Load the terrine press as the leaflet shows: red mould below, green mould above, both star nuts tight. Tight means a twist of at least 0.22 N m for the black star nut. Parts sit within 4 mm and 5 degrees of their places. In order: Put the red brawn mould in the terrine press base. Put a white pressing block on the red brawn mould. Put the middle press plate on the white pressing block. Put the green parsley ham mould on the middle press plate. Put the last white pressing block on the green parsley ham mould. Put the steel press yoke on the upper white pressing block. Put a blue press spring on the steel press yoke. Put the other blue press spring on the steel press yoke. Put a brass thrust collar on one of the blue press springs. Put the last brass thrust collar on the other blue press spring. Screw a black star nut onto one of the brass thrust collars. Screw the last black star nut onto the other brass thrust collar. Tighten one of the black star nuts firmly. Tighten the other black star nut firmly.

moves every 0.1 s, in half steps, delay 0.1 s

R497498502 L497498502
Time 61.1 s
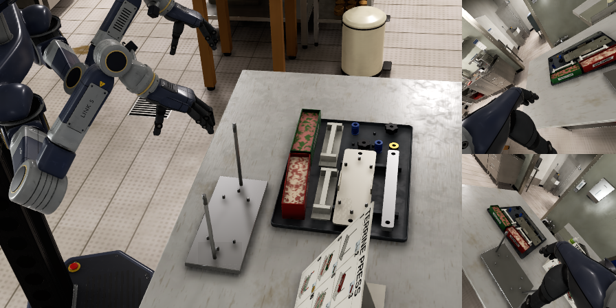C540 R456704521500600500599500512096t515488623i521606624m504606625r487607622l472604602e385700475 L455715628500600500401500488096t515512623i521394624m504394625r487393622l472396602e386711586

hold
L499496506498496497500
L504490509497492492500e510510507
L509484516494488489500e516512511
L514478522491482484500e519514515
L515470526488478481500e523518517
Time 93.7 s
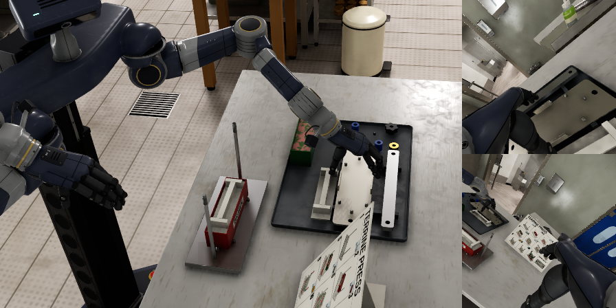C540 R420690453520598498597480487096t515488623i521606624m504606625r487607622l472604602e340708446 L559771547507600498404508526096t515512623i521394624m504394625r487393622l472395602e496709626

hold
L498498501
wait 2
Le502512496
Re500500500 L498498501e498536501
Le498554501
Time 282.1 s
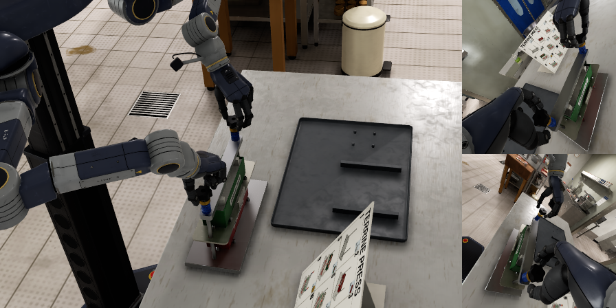C540 R466728493500600500549500587044t515517624i524576626m506576626r490540566l478539560e383674441 L482729557499600499428500569044t515483625i524423626m506424626r490460566l479461560e482670653

L498498497500442497500
L497500500502480499500
hold
R496498505
L498500504502500499500
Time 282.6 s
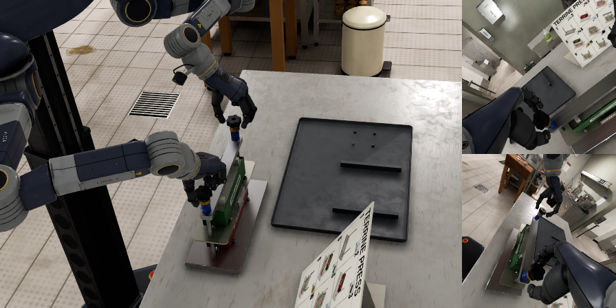C540 R465728493500600501550499587044t515517624i524576626m506576626r490540566l478539560e383674441 L482728557500600499405500531044t515483625i524423626m506424626r490460566l479461560e491679637

hold
R499500498
R499502498
hold
L497498502
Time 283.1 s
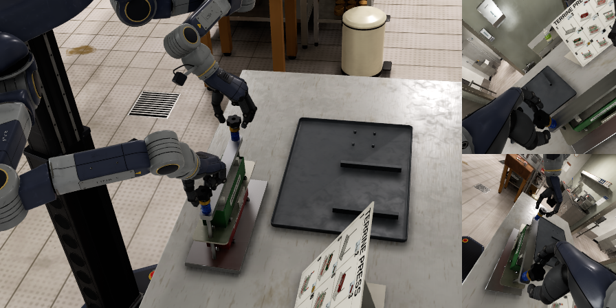C540 R465729493500600500550500587044t515517624i524576626m506576626r490540566l478539560e383674441 L482728557500600500405500531044t515483625i524423626m506424626r490460566l479461560e491678636

R498498501
hold
R498498501t500505500i500494500m500494500 Lt500494500i500506500m500505500
L500500500
R498498504t500505500i500494500m500494500 Lt500495500i500506500m500506500
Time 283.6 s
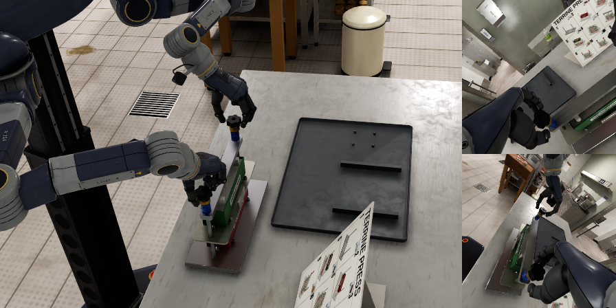C540 R466728493500600500550500587039t515519624i524573626m506573626r490540566l478539560e383674441 L482728557500600500405500531038t515480625i524427626m506427626r490460566l479461560e491678636

Rt500504500i500498500m500494500 Lt500495500i500506500m500506500
Rt500504500m500494499 Lt500500499i500506500m500506500
Rt500504500m500499499 Lt500499500i499502500m500501500
Rt500507499i499494499m500495498r500500499l500500499 Lt501485496i498507498m499506497r500500499l500500499
Rt501521494i498487497m500488496r500500497l501501498 Lt503470491i498513496m499512495r500500497l500500497
Rt503533487i498481494m499481492l501500497 Lt504461484i498519493m499517492
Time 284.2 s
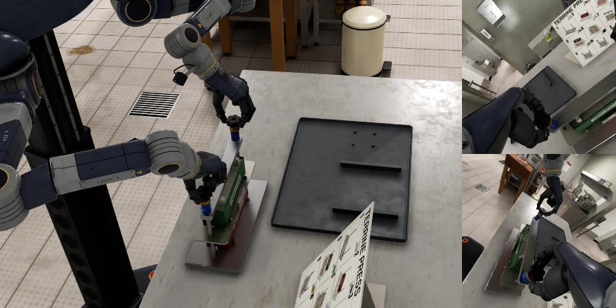C540 R466728493500600500550500587031t515524625i524570626m506569626r490540566l478539560e383674441 L483728557500600500405500531030t515477624i524432626m506432625r490460566l479461559e491678636

Rt504535485i498480493m499480491r500500497l501501497 L498498501t505463485r500500497l501500497
Rt503528490i498484495m500484494r500500497 L498498501500520500500t505463485i497520493m500518492r500500497e489482529
Rt503524492i498487496m500487495r500500497l501500498 L498498501500558500500l501499498
Rr500500497l500500498 L498498501500584500500r500500497l500500498e442446605
Rl500500498 L497500502500590500500
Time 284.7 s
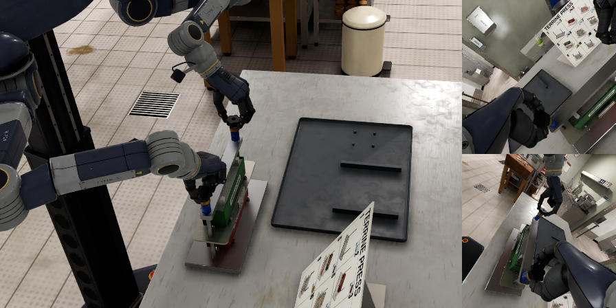C540 R466729493500600501550499587027t515526624i524568625m506568625r490540561l479540556e383674441 L483729557500600500413500550027t515475624i524433625m507433625r490460561l479461555e488674644

Rr500501497l500500498 L496500501498584501500m499517493r500499497l500500498e454422555
L496498501498572501500e473412523
Rr500501498l500501498 L496500501498562501500
R497498500499512498500 L496500501500558500500r500499498l500499499
R497498500497538500500 L498498501500556500500
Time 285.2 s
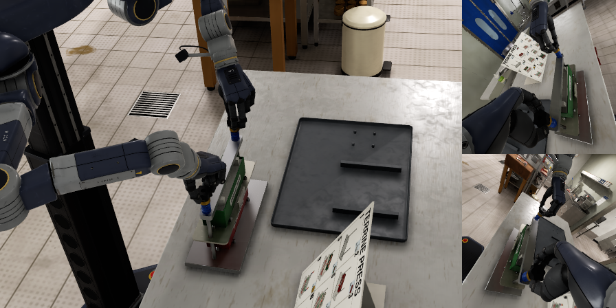C540 R466729493500600500550500587027t515526624i525568625m505568625r490541558l479540552e383674441 L483729557500600501470499595027t515475624i524432625m507433625r490459558l479460553e477654657

R497498500498556501500t504528490i497485495m500485494r500501499l500501499e475454494 L498498501500556500500e505548506
R497500500500564500500t503524492i497486496m500486495e481434495 L497500502498556501500t502463485r499499499l500499499e506586505
R497500500500566500500t504528490i497484495m500485494r500501499 L497500502498556501500
R497500500500564500500t505531488i498483495m500483493r499502499e498454501 L496498501500556500500
R496500501500564500500t505530489i498484495m499484493e499502498 L496498501502558499500
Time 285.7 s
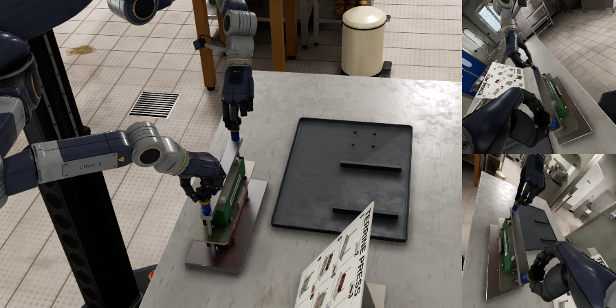C540 R466729493500600500585500553027t514526624i524568625m506568625r490542556l478542551e378662440 L483729557500600500521500598027t517474624i523432626m506433625r490458556l478459551e478664657

R496500501500570500500t505533487i497482495m499482493 L496498501500562500500
R497500500500578500500t507535486i497482494m499481492e516608505 L495498504500568500500t500464485i498522493r500499500
R499498498499572498500e523638513 L495498504500562500500
R498498497499544498500 L495498504502536499500
hold
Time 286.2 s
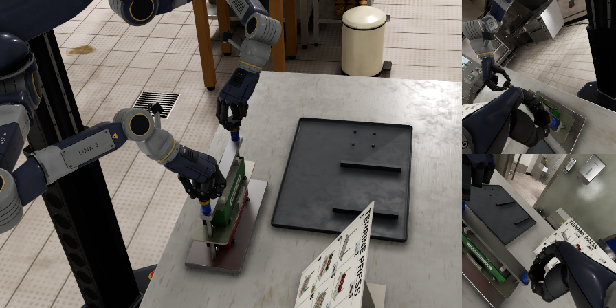C540 R466729493500600501600500491027t511526624i524567625m507568625r490543556l478542551e381678441 L483729557500600499571501571026t519474624i525432626m506434625r490457556l478459551e486671648

Rt511535486 Lt497465485
R498498497500502500500
Rt512535485
Lt496465486
R498498497500506500500 L495498504500508500500
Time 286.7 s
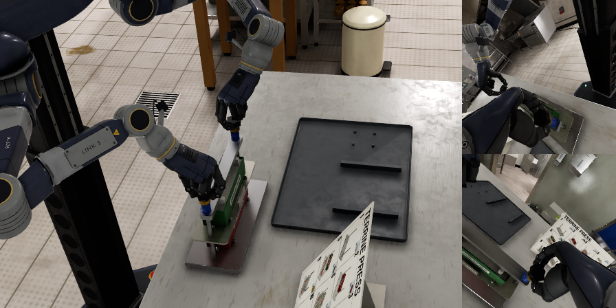C540 R466729493500600500599500485027t511526624i525567625m507568625r490543556l478542551e382680442 L483729557500600499574500567026t519474624i525432626m506434625r490457556l478459551e487672647

R498498497500522500500t512536485 L492498503500522500500
R499498496498536501500 L491498504502534499500t495465485
R499498496498540501500 L492498503502540499500e522496460
R498498497499536498500 L494498505502536499500e519494465
R498498497499522498500t513536485 L494498505502522499500e511496479
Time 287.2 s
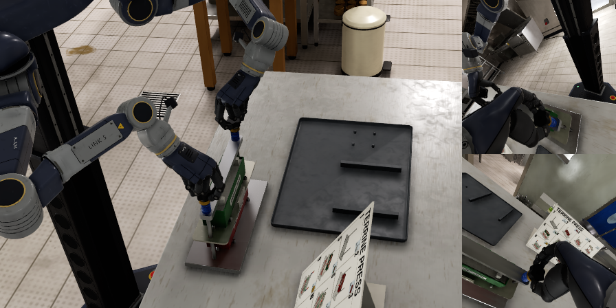C540 R466729493500600500594500465027t512525624i525567625m507568625r490543556l478542551e388682443 L483729557500600499586500550026t518474624i525433626m505434625r490457556l478459551e490672641

Lt494465485i497520493
Rt515536485m498480492
hold
hold
L494498505502520499500
R498498494t514537484m498480491 L494498505502536499500t493465485
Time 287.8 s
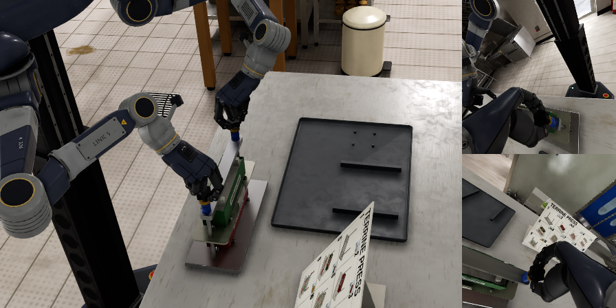C540 R466729493500600500590500457027t514525624i525567625m507568626r490543556l478542551e390683444 L483729557500600499590500543026t518474624i525433626m505434625r490457556l478459551e491672639

Rt509536484 L494498505503542500500
L494498505503540500500e517494459
L494498505502526499500t492465485e511492474
Le504496489
Rt506536485 L495498506502506499500
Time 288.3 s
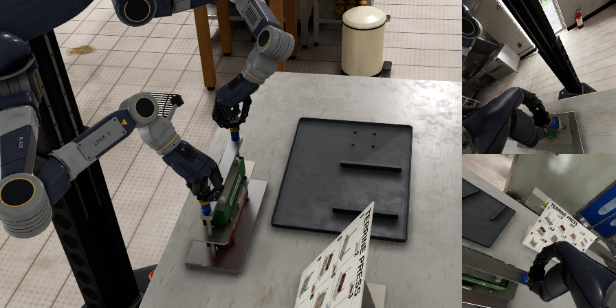C540 R466729493500600500590500457026t519525624i525566625m507568625r490543556l478542551e390683444 L482729557500600499599500516026t518474624i525433626m505434625r490457556l478459551e494671632

hold
Lt491464485
hold
Rt504527490i497488496m499485494 Lt497473491i497515495m501512495
Rt502510498i499496499m499495499 Lt497490498i499505499m501504499
Rt500499500i500501500m500501500 Lt500501500i500499500m500499500
Rt500498500i500502500m500502500 Lt499502500i501498500m500498500
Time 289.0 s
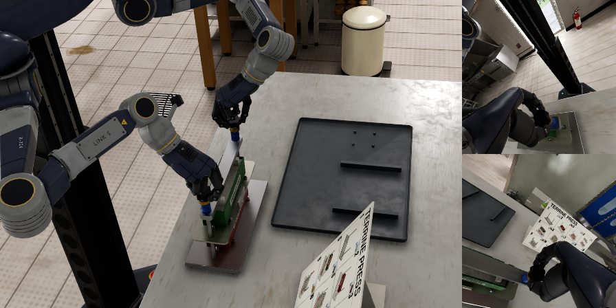C540 R466729493501600500590499457028t518525624i524566625m507568625r490543556l478542551e390683444 L482728557500600499599500514027t519475624i525432626m505434625r490457556l478459551e494671631

Rt500498500i500503500m500504500 Lt499502500i501497500m500497500
Rt500497500i500503500m500505500 L498500501t500502500i500495500m500497500
Rt498489500i500513500m500511500r500498504l501498504 Lt499510499i499489500m500488500r500502504l500500503
R498500501t497491500i499511501m500509500r500499503l500499503 Lt498510500m501489500r500501503l500501503
Rt497495500i499506500r500498506l501498505 Lt498506500m501493500r500502506l501502506
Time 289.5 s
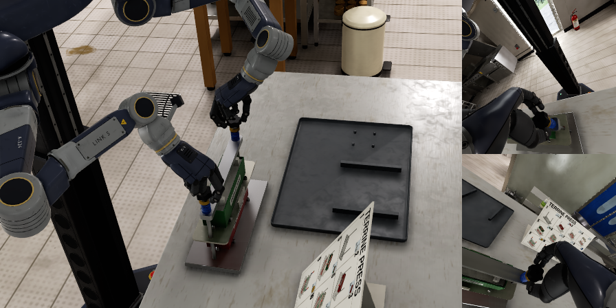C540 R466728492500600500590499456042t519518624i525574625m507575626r490543557l478541552e390683444 L482728557500600500599500513040t518481624i525425626m505427625r490458557l478459552e494671631

Rt498499500r500499504l500500503 Lt498501500i499498500r500501504l501501503
Rr500500504l500500503 Lr500500504l500500503
Rt499501500r500500502l500500502 Lr500500502l500500502
Rr500500502 Lr500500502
Rr500500502l501500501 Lr500500502l501500501
R497498502r500500502l501500501 Lr500500502l501500501
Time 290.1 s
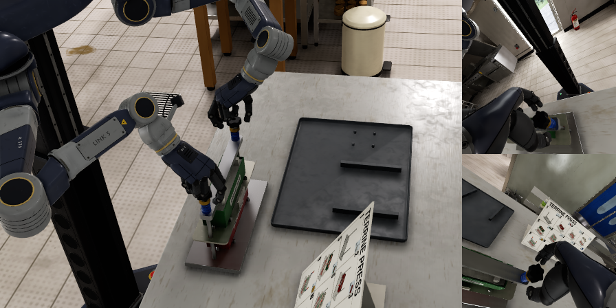C540 R466729493500600500590500456052t515513624i524580625m507581626r490541564l478539558e390683444 L482728557500600500599500513052t515487624i524419626m506420625r490459564l478460558e494671631

Rr500499501
Rr500499501l500499501 Lr500501501
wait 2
R498476501t500492500i500509500m500508500 L498476501t500508500i500492500m500491500
R498452497500498500500t500491500m500509500 L498452504500498500500t500509500i500491500
R492436483500488500500i500507500 L503436520500490500500e492466526
R486428465500478500500 L506430538500480500500
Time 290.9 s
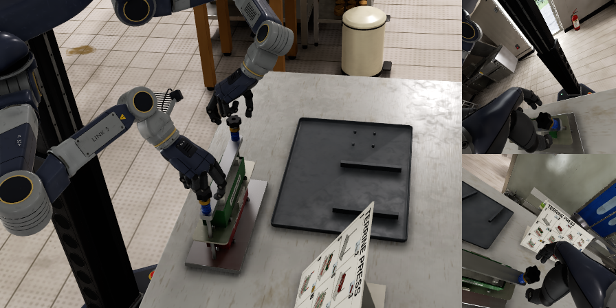C540 R466723492500600500590499457065t515507625i524587625m507587626r490540566l478539560e391680444 L482723557500600500599500514065t515493624i524413626m506413625r490460566l479460559e494669632

R482428453500472500500 L509430548500472500500
R482436451500470500500 L510436553500468500500e464468565
R487450457500472500500 L510448546500472500500e467472553
R490462467500480500500 L508464534500480500500e476480534
R495480481500490500500 L505482519
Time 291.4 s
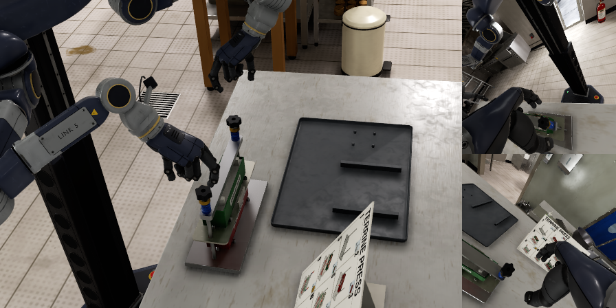C540 R462706481500600499598500480070t515504624i524589625m507590626r490540566l478539560e374673440 L485706569501600500593500537070t515496624i524411626m506411625r490460566l479460559e486660647

hold
hold
L497500500
hold
L496498501500498500500
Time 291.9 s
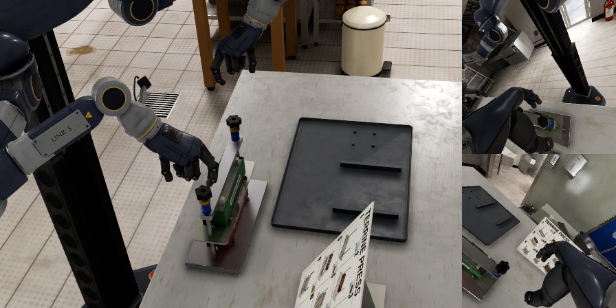C540 R462703478500600500599500484070t515504624i524589625m507590626r490540566l478539560e372673440 L486704572500600500591500541070t515496624i524411626m506411625r490460566l479460559e484659650

R496498501
R496500501 L498500501500500500500
L498500501
hold
hold
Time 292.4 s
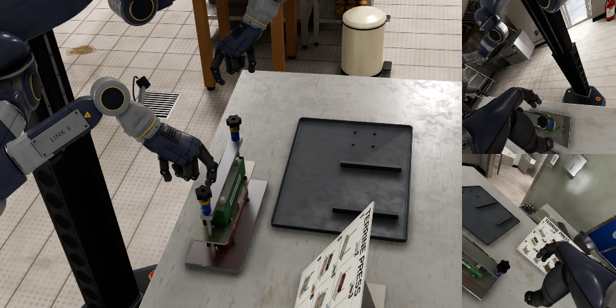C540 R461704478500600499599500484070t515504624i524589625m507590626r490540566l478539560e372673440 L486704572500600500591500541070t515496624i524411626m506411625r490460566l479460559e484659650

hold
hold
hold
hold
hold
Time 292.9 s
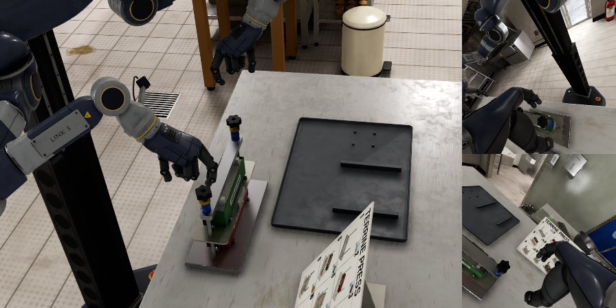C540 R461704478500600499599500484070t515504624i524589625m507590626r490540566l478539560e372673440 L486704572500600500591500541070t515496624i524411626m506411625r490460566l479460559e484659650

hold
hold
hold
hold
hold
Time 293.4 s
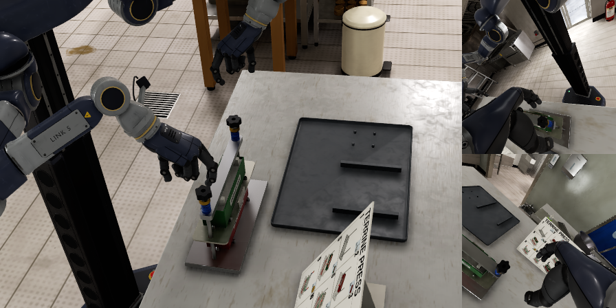C540 R461704478500600499599500484070t515504624i524589625m507590626r490540566l478539560e372673440 L486704572500600500591500541070t515496624i524411626m506411625r490460566l479460559e484659650

done
